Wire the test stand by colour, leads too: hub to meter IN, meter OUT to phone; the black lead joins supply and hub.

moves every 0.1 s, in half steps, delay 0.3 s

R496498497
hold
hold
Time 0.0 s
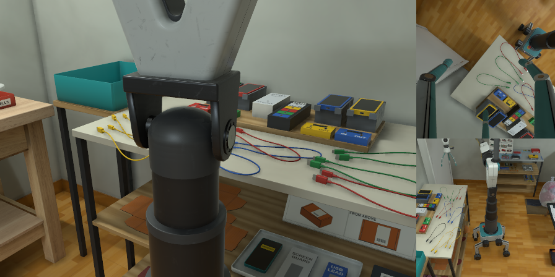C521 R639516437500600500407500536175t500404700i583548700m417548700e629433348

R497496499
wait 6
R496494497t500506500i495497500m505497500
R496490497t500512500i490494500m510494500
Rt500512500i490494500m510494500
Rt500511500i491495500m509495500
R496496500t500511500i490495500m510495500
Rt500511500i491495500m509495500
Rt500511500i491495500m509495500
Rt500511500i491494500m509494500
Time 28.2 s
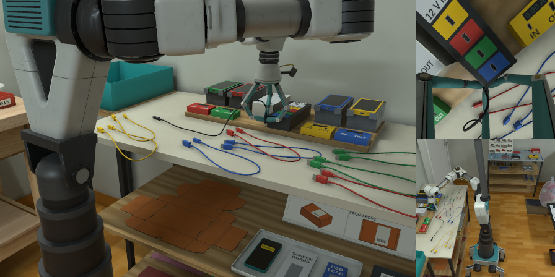C521 R543597522500600500473500404007t500490666i509504667m491505666e563508433

hold
R497494499t500509495i492495495
R487478498e500488500
R479458495t500508496i493496496e499476498
R475430495500502500500
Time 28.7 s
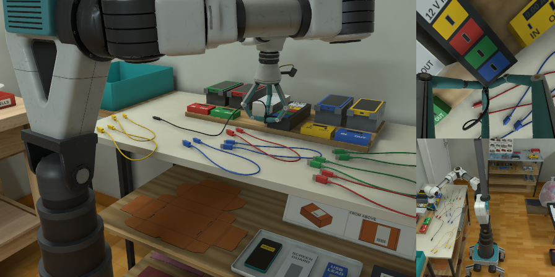C521 R543597522500600500473500404006t500490666i508504666m492504665e563508433

R478412496500506500500
R489412510502528499500t500507496m508494495
R499426523504552500500i494496496
R507448539506572499500m507494495e492478520
R510464549506580499500e490484528
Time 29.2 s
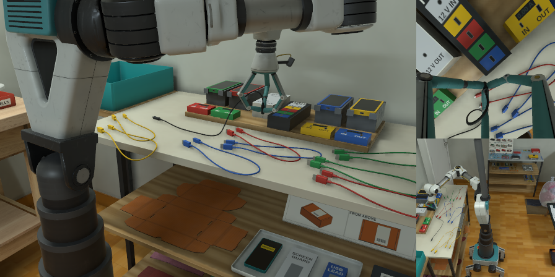C521 R540585521500600501470501405006t500490666i508505667m492504665e563501432

R512474553508584498500t500506497i495497497m507495496e488488533
R513478554509584500500t500507496i493496496m508494495e487488532
R513480554509586500500
R513484554510586502500t500505498i497498498m505496497
R513488554513586502500i494496497m506498498
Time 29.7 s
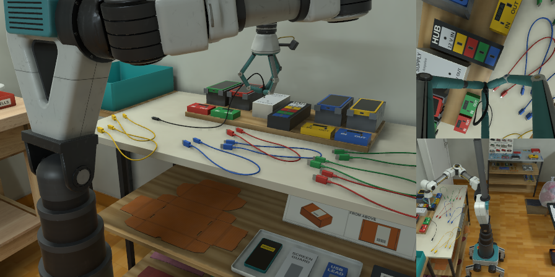C521 R542576530502600504429505430006t500490666i508505667m492504665e561498437

R513492554513584502500i495496497
R514492556513584504500e485498535
R514494556513584504500
R513496552513578504500t500505498i495497497m505497498
R510500545512570505500
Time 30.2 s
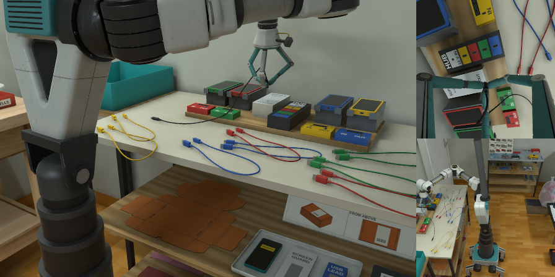C521 R546573543506599510400506495006t500490666i508505667m492505666e557497446

R508506532509558504500
R504512521508544503500
R500510509505526502500t500504498m504497498
hold
Ri496497498m504498498
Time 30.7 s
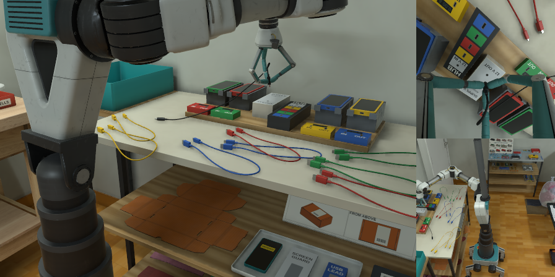C521 R550573554509599514412501547007t500491667i508505667m492505666e555498452

hold
hold
hold
hold
R498514501493500508500
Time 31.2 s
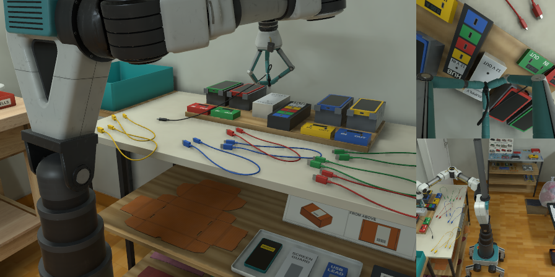C521 R550574555509598515416500554007t500490667i508505667m492505666e555498452

R496530502486500516500
R496540502482500521500e481524537
R494538501485498519500e483524536
R495530498489498513500e486520525
R496524497495500507500e492516515
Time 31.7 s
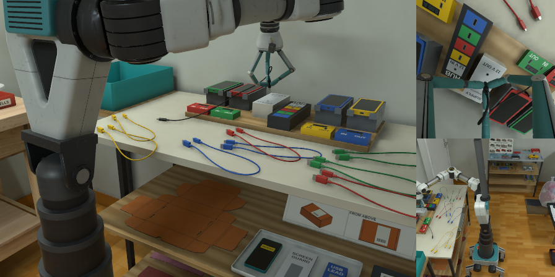C521 R549578555503599511416497554007t500490667i508505667m492505666e553501456

R497516499
hold
hold
hold
hold
